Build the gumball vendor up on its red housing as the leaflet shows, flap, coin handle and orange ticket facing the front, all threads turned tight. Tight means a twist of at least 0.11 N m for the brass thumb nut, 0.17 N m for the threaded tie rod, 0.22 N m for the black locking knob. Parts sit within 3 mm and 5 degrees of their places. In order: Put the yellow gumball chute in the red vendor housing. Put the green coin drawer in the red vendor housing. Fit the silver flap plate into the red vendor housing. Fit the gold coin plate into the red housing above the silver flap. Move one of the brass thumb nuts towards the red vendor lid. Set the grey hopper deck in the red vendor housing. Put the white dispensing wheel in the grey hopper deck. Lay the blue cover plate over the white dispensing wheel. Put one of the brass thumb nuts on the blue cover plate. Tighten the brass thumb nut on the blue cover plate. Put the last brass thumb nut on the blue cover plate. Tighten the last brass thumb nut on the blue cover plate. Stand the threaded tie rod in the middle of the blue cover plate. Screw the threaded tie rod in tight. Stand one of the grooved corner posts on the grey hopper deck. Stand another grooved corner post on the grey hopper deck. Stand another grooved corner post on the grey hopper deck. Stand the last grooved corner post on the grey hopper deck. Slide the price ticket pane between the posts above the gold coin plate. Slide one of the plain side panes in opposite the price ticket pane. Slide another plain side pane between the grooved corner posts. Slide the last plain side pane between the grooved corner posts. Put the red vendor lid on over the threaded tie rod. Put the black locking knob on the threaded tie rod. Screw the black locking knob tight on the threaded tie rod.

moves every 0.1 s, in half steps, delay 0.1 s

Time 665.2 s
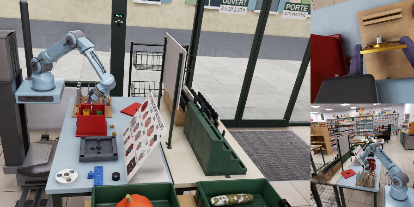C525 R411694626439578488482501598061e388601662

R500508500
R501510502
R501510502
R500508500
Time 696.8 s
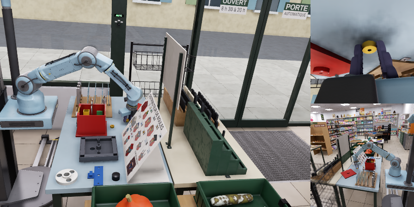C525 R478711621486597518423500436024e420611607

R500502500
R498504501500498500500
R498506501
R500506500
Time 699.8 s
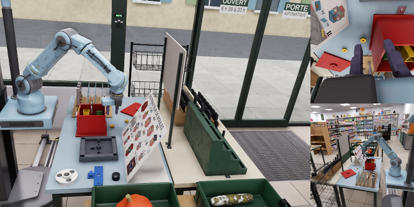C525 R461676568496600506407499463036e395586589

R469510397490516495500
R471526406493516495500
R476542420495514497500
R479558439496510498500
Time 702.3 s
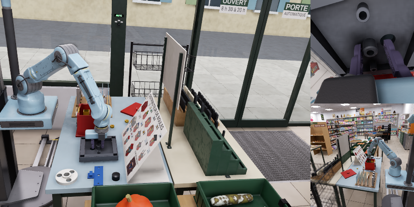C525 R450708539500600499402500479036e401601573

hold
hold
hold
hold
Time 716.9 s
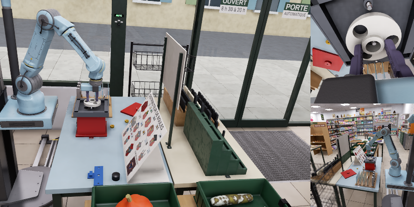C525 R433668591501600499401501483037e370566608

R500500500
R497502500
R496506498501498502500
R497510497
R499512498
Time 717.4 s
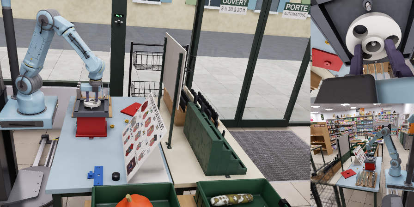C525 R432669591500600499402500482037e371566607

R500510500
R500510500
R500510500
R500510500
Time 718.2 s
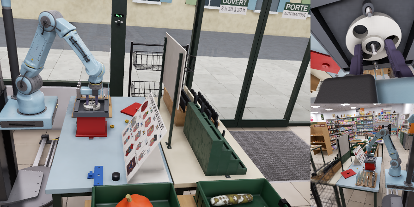C525 R432673591500600499402500482037e373568607

hold
hold
hold
R500500500500500500510
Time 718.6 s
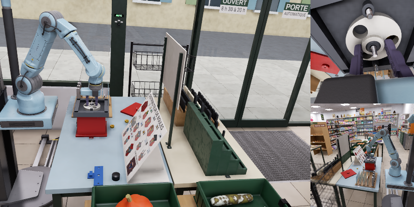C525 R432674591500600499402500482037e374568606

R500500500500500500508
hold
hold
R500494500
R503480500
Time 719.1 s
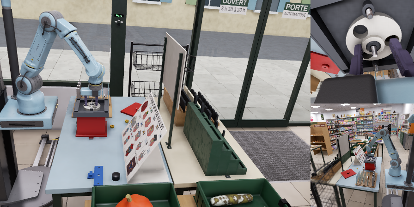C525 R432674591500600499402500482045e374568606

R506456500
R504430499
R503428479
R509446447
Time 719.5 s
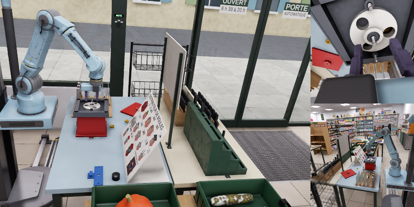C525 R433663590500600499402500482045e368565608

R516482417
R516518406
R517540403500500500479
R517546403
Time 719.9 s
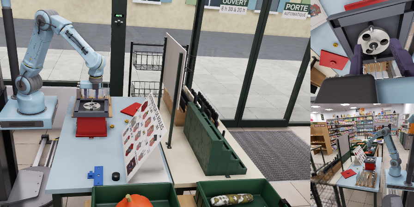C525 R436661573500600499402500482045e374569600

R517546403
R516544406
R518544405
R517544403e533546434
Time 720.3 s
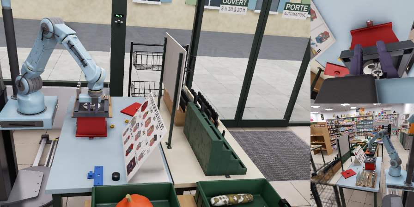C525 R439670555500600499402500482024e381575591

R516544406
R515544405
R517546403
R517544403
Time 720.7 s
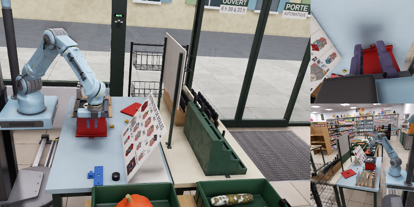C525 R443681531499600499402499482024e390589574

R516544406
R518544408
R518544405
R517544403
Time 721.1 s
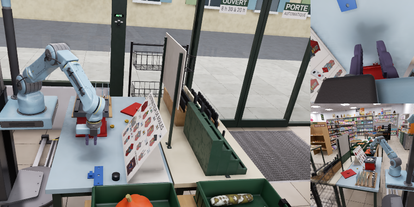C525 R447690510499600499402499482024e395605560

R515548410
R514550424
R511548445
R505538475
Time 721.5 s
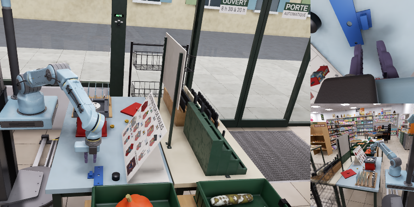C525 R450701492499600499402499482024e399625549

R500524494
R502512499
hold
R501498502499500498500
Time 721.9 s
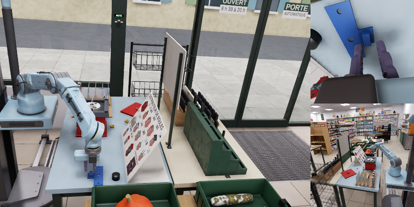C525 R450705490499600499402499482024e399628548

hold
R500500500
hold
R499510498
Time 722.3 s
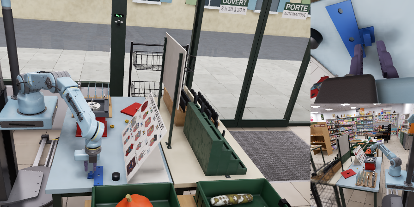C525 R450705490500600499402500482024e399627548

R497524500501502502500
R497534500
R497528500
R496516498
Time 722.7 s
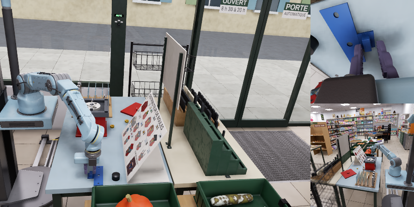C525 R450711490499600499401499483024e399630548

R497508500
hold
hold
R500500500500500500476
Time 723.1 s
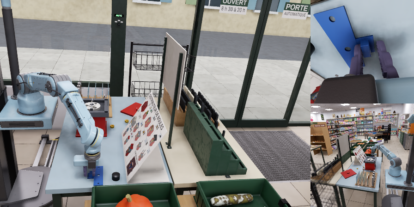C525 R449712490499600499401499483024e399631547

hold
hold
hold
hold
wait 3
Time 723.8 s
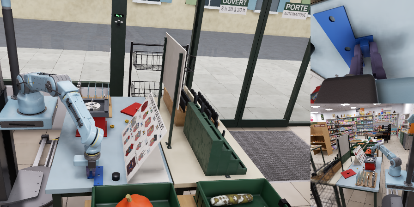C525 R449712490499600499401499483012e399631547

hold
hold
R500482500
R500462500
R498436501
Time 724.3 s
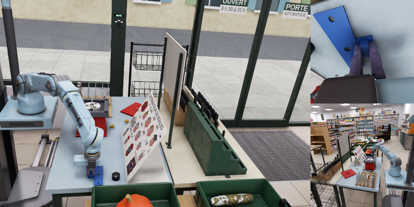C525 R449709490500600499401499483012e399628548

R498416504
R495402510
R493400517
R487412537
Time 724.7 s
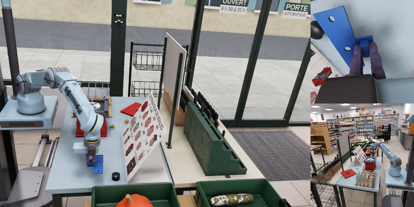C525 R448691491500600499401499483012e396616552

R482424561e471406543
R477440581
R475454590
R474468595
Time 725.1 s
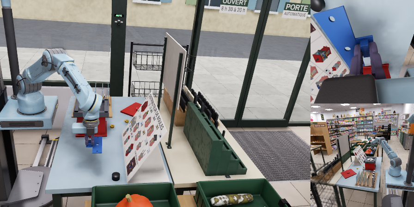C525 R445677503500600499401500483012e391601560

R472472599
R472474599
R473474597
R473476597
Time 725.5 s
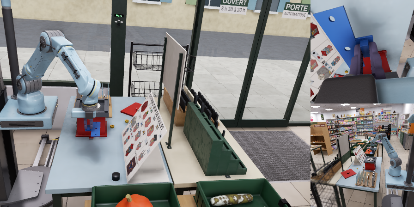C525 R438670527500600499401500483012e383581578

R472474599
R472474599
R472476596
R473476597
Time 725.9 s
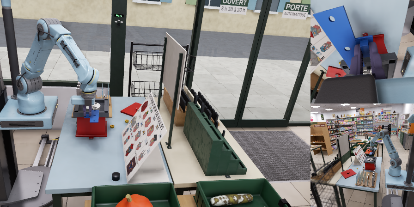C525 R432664548500600499401500483012e374571592

R473474597
R472474599503500500500
R472476599
R473478597
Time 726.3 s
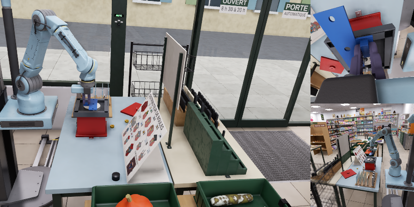C525 R426659570500600500401500483012e363564604

R475486593500500500500
R481514572
R488542545
R496548520
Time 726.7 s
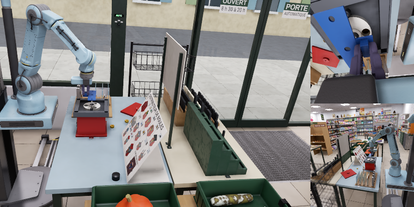C525 R421659587501600500401501483012e359562609

R498534507
R498518501
hold
hold
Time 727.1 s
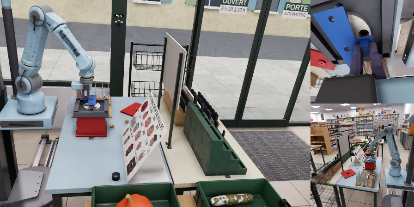C525 R421666589500600500401500483012e361563609

hold
R502500499
R500504497
R499508498499498498500
R499508498
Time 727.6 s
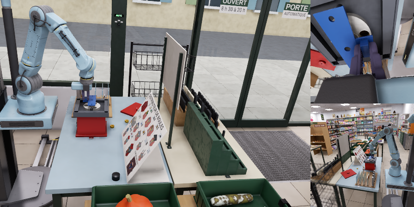C525 R421667588501600500402501483012e362563608

R500508500498500501500
R500510500
R500510500500500500500
R500510500
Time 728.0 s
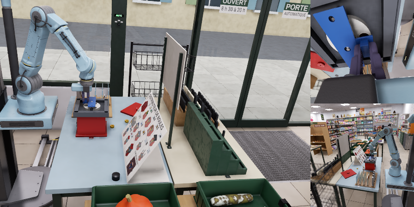C525 R421669588501600499402500483012e363563608

R500510500
R500508500e502502490
R500508500
R499508498
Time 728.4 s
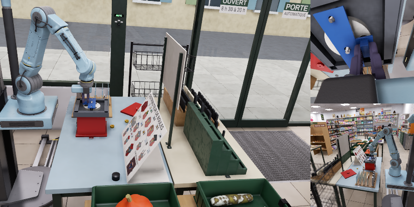C525 R421670588501600499402501483012e364564607

R500506500
R500504500
hold
hold
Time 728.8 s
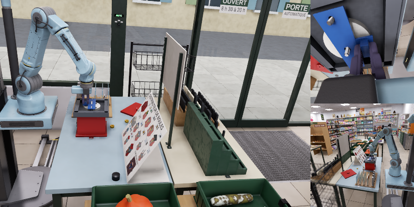C525 R421672588501600499402501483012e364564606

R500500500500500500510
R500500500500500500508
hold
hold
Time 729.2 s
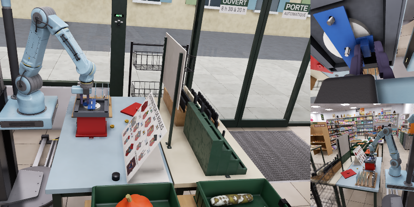C525 R421672588501600499402501483020e364564606

R500498500
R503486500
R508474501498502501500
R518464503494514502500
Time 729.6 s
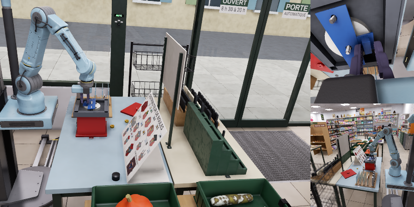C525 R422669588500600499401500483020e363563607

R529462506488530505500
R543474507485544507500
R552492508482552510516
R559500510479558513500
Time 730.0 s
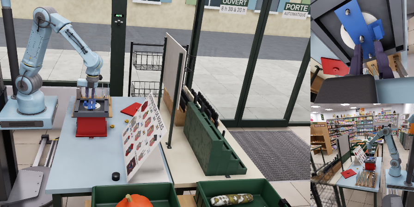C525 R430663590493599489401495514020e369565611

R557498511478558511500
R556498510479558510500
R557500511478560511500
R556504512478558511500
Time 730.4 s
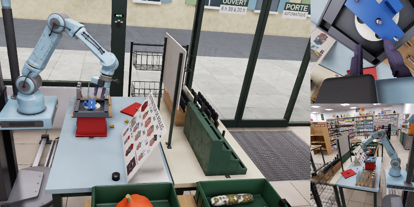C525 R443663592478595480418493556036e385573616

R556510512479556510500
R550526512481552509500
R545546509481548509500
R533562508487536506500
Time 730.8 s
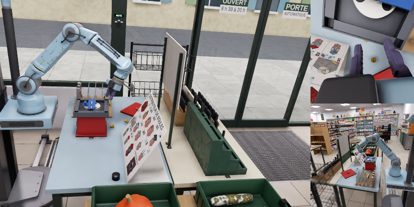C525 R454668595462590478447499585036e402586621

R522572504493522504500
R510572502496512501500e537542497
R507576502
R502574499
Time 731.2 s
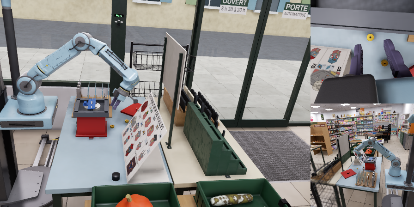C525 R458684595458588479457501591036e411596622

R500574500500500500500
R500574500
R500572500
R500556500
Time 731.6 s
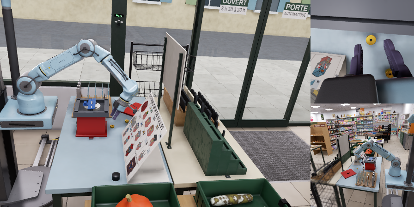C525 R458700595458588479458501591036e417605622

R500536500
R500518500
hold
hold
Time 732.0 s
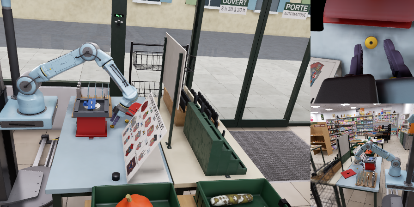C525 R458705595458588479458501591036e419607622

hold
R500514500
R498530501503500500500
R497532503
R497522503
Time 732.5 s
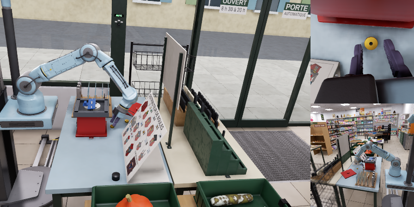C525 R458708596458588480457501591036e420609622

R498510504e503504495
hold
hold
R500500500500500500464
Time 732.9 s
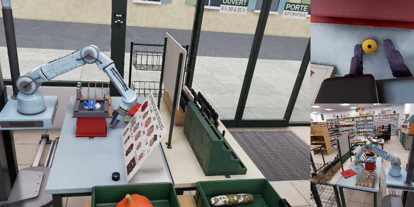C525 R457711596458588480458500591036e421610621

hold
hold
hold
hold
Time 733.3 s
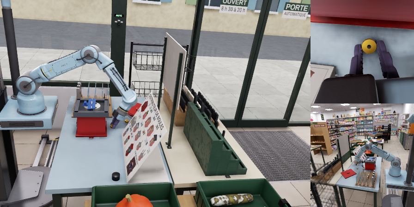C525 R457711596458588480458500591024e421611621

hold
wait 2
R500480500
R500456500
R500428500
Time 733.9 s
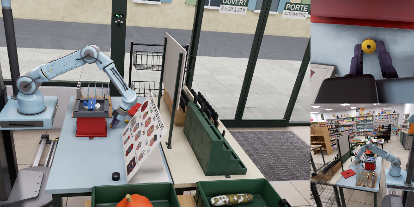C525 R457708596458588480458500591024e419608621

R500410500
R500396500
R498392501
R498392501498498501500
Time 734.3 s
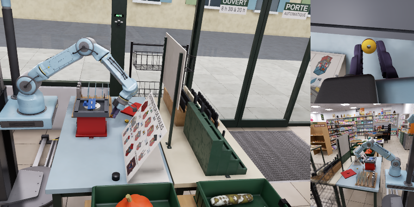C525 R457688596458589480457500590024e411596622

R496392501498496501500e460454497
R486394502498488501500
R471402504500480500500
R460432509500472500500
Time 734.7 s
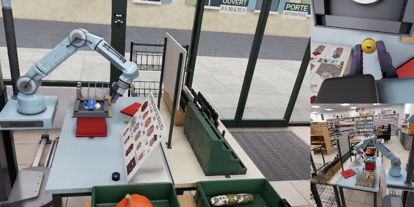C525 R455665596460588477452501587024e400585623

R454462508498466501500
R454486508498462501500
R454498511500462500500
R451502511500462500500
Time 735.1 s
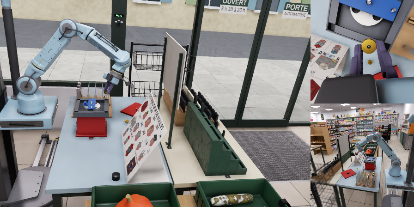C525 R445657598467588467430501572024e388575625

R451502511500462500500
R453502509500462500500
R454504511500464500500
R460512511500468500500
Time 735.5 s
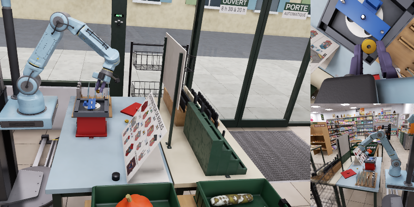C525 R434658601478588459413501549024e375568625

R465522509500472500500
R480530504500484500500
R493532501
R500520500
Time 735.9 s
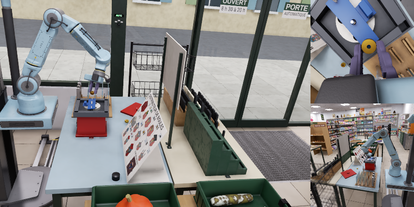C525 R428663602485588455406501534024e373567626

hold
R500500500500500500500
hold
hold
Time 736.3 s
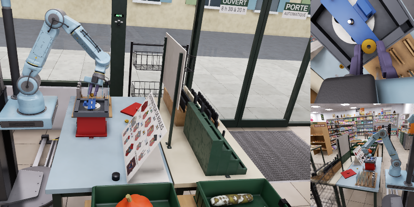C525 R428665602485588455406501534024e374567626

R500498500
R500500500
R500506500498500501500
R500510500
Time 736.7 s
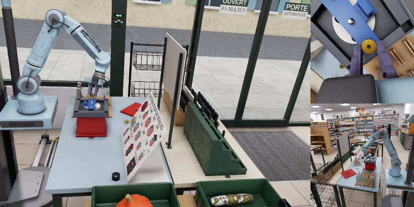C525 R428665602485588455406501534024e374568626

R501510502
R498508501
R500508500
R500508500
